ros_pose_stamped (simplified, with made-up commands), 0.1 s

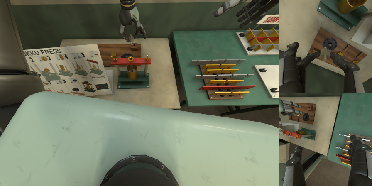R 515 -254 1145, 15 39 -91, 42 -86 -29, 126, tips 0 -75 145, 23 74 147, 0 74 147, -23 74 147. L 578 126 966, 1 0 -100, -56 83 0, 24, tips 0 21 144, 23 -78 145, 0 -21 146, -23 -77 145. Base. Head 9 69. Camera 110 7 1346, 35 5 -93, 15 -99 0
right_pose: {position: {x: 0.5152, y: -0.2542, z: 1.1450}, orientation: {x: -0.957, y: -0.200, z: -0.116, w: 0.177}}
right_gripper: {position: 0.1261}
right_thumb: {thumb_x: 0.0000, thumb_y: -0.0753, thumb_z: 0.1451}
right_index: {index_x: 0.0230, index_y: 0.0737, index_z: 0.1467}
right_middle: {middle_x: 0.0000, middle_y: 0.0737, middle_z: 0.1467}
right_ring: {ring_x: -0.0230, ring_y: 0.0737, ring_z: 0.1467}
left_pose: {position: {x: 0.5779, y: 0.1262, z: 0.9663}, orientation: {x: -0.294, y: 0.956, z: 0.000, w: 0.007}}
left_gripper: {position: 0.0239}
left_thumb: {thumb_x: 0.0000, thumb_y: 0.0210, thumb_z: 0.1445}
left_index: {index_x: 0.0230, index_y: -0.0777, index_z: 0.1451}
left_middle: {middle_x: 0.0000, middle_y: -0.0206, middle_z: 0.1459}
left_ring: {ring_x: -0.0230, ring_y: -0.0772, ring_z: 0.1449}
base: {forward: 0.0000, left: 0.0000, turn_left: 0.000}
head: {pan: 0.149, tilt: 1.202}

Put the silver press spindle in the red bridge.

right_pose: {position: {x: 0.5150, y: -0.2539, z: 1.1450}, orientation: {x: -0.957, y: -0.200, z: -0.116, w: 0.176}}
left_pose: {position: {x: 0.5421, y: 0.1209, z: 0.9957}, orientation: {x: -0.372, y: 0.928, z: 0.002, w: 0.002}}
left_gripper: {position: 0.0093}
left_thumb: {thumb_x: 0.0000, thumb_y: 0.0045, thumb_z: 0.1385}
left_index: {index_x: 0.0230, index_y: -0.0773, index_z: 0.1453}
left_middle: {middle_x: 0.0000, middle_y: 0.0035, middle_z: 0.1357}
left_ring: {ring_x: -0.0230, ring_y: -0.0773, ring_z: 0.1448}
base: {forward: 0.0001, left: -0.0001, turn_left: 0.000}
